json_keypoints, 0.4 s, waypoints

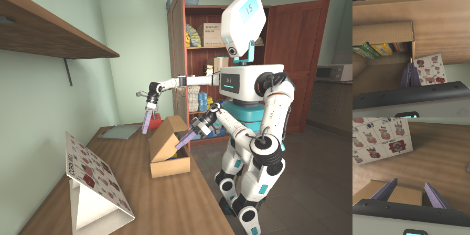R 640 -78 955, 36 18 -92, 7 -98 -16, 97. L 478 133 929, 80 2 -60, -5 100 -5, 2. Base. Camera 595 823 1296, -16 -94 -30, -98 19 -6
{"right": {"points": [596.2, -98.7, 1065.4, 635.7, -20.0, 965.0, 643.5, -135.2, 946.0]}, "left": {"points": [382.4, 130.9, 1001.5, 477.3, 143.8, 928.5, 478.5, 121.9, 929.5]}, "base": [0.0, 0.0, 0.000]}

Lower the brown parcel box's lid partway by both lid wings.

{"right": {"points": [609.5, -30.2, 1020.7, 646.7, 50.8, 920.0, 654.6, -68.9, 900.0]}, "left": {"points": [382.4, 130.8, 1001.0, 477.7, 142.5, 928.3, 478.7, 122.6, 929.3]}}
